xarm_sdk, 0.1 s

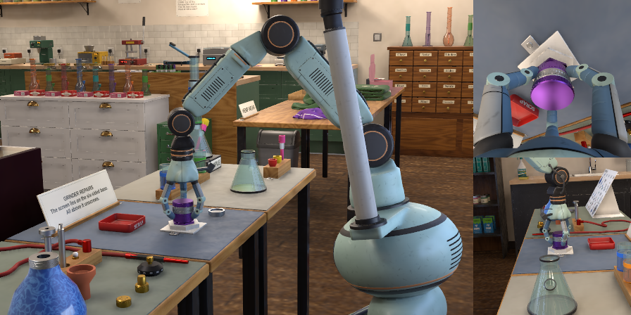R 392 262 45, 0 1 -100, -55 83 1, 49, tips 0 -32 145, 28 16 145, -29 17 145. Base. Camera -682 1743 539, 51 -84 -18, -86 -52 -1
arm.set_servo_cartesian([392.3, 261.6, 44.8, 179.7, 0.1, -146.3])
arm.set_gripper_position(294)
arm.move_thumb(0.0, -31.9, 145.3)
arm.move_index(28.2, 15.9, 145.4)
arm.move_middle(-29.2, 16.5, 145.5)
base.move(0.0, 0.0, 0.0)

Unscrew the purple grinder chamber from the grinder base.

arm.set_servo_cartesian([391.9, 262.5, 44.8, 179.8, 0.5, -117.8])
arm.set_gripper_position(206)
arm.move_thumb(0.0, -0.2, 129.5)
arm.move_index(-10.7, -5.8, 119.8)
arm.move_middle(10.4, -6.4, 119.9)
base.move(-0.1, -0.1, 0.0)
